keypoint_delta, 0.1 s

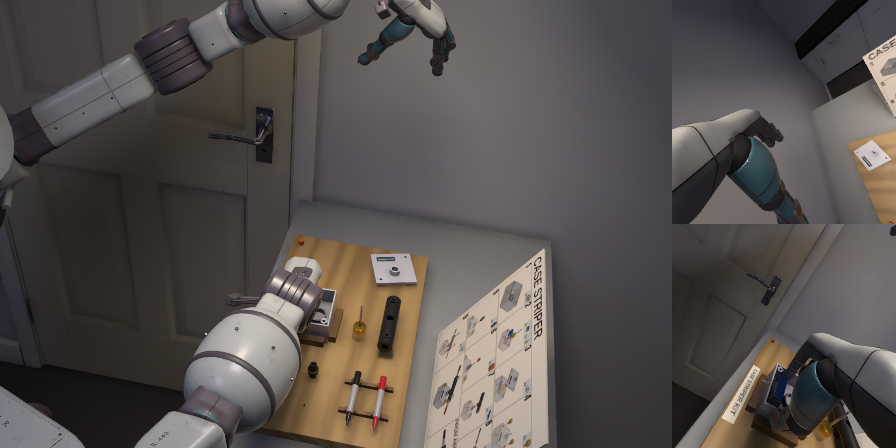R -2 1075 1077, 5 97 26, 20 -26 94, 35, tips 22 22 153, 21 99 154, 9 55 79. L 166 680 1332, -21 93 30, -97 -16 -21, 119, tips 21 14 152, 30 -130 154, 6 -130 154. Base. Camera 1157, 4 63 78, 100 -6 0

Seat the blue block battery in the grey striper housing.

R499501506503497504495507477t500520496i503478497m500500500 L500500500t500500500 B500500500
